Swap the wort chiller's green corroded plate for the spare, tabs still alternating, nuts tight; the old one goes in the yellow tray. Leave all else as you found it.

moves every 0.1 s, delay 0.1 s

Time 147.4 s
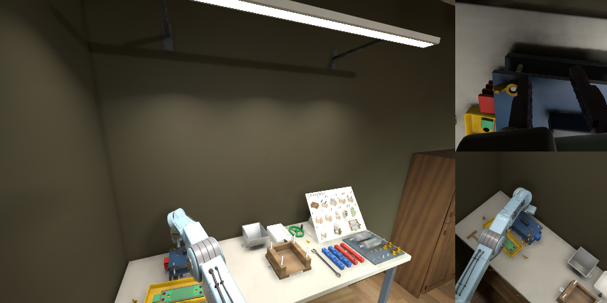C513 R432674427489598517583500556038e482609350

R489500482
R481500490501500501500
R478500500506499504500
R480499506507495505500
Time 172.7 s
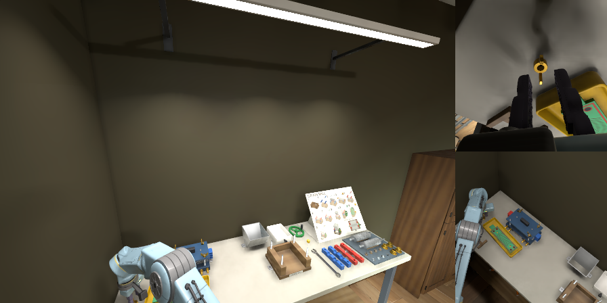C513 R401688373500600500528500596024e463603333

R501514501
R501512501500500500496
R500507502
R501503503
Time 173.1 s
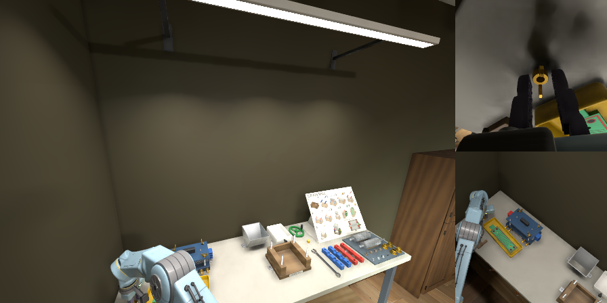C513 R401693373500600500527500596020e463606333

hold
hold
R500500500500500500480
hold
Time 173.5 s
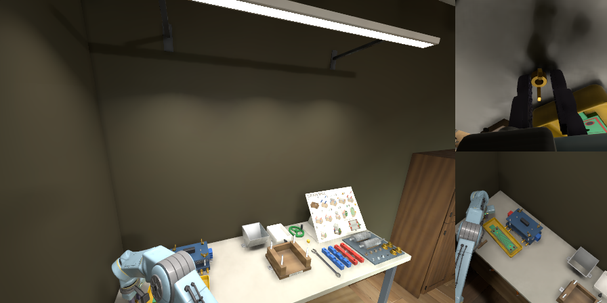C513 R401694374500600500527500596018e463607334

hold
hold
hold
hold
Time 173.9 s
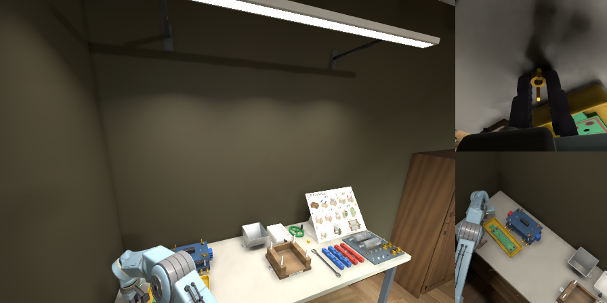C513 R401694374500600500527500596015e463607334

R501491501500501500500
R502482503500502500500
R504480504500504500500
R507483506500506500500
